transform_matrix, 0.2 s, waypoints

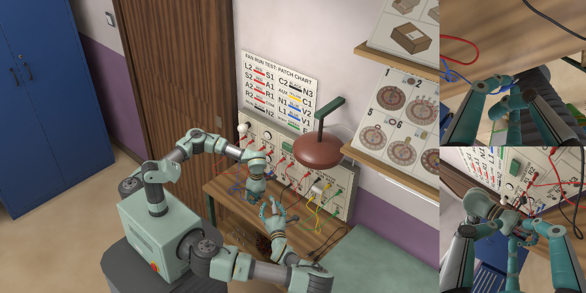R 487 -107 214, 61 78 14, 8 11 -99, 40, tips 0 -28 147, 25 14 147, -24 14 147. L 520 19 107, -6 1 -100, 13 -99 -2, 18, tips 0 -28 101, 13 -4 146, -10 -1 144. Base. Camera -453 -952 1551, 49 60 -63, 74 -67 -7
right matrix: 0.787 0.084 0.611 0.487 -0.616 0.113 0.779 -0.107 -0.003 -0.990 0.140 0.214; gripper: 0.040; thumb: 0.000 -0.028 0.147; index: 0.025 0.014 0.147; middle: -0.024 0.014 0.147
left matrix: 0.989 0.134 -0.055 0.520 0.135 -0.991 0.010 0.019 -0.053 -0.018 -0.998 0.107; gripper: 0.018; thumb: 0.000 -0.028 0.101; index: 0.013 -0.004 0.146; middle: -0.010 -0.001 0.144
base: 0.000 0.000 0.000

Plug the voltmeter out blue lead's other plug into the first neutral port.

right matrix: 0.787 0.083 0.611 0.487 -0.616 0.113 0.779 -0.107 -0.004 -0.990 0.141 0.214; gripper: 0.041; index: 0.025 0.015 0.147; middle: -0.025 0.015 0.146
left matrix: 0.844 0.533 -0.055 0.522 0.528 -0.845 -0.082 0.029 -0.090 0.040 -0.995 0.132; gripper: 0.004; index: 0.005 -0.003 0.143; middle: -0.002 0.001 0.141
